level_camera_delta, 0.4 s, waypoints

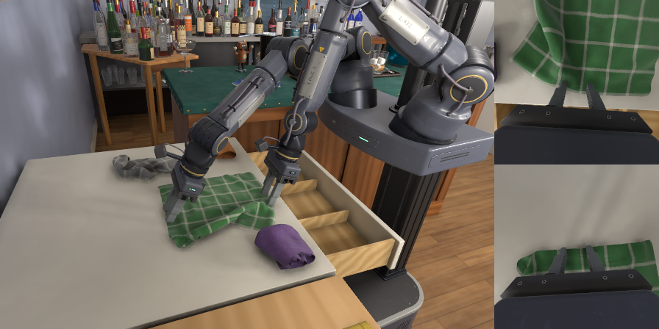R -172 504 640, -45 88 -16, -33 0 95, 38. L 81 505 726, -30 95 -10, -32 0 95, 38. Base. Camera 1301, 2 49 87, 100 -4 0

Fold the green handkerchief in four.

R500502500500500500488 L500501500500500500493 B501500500
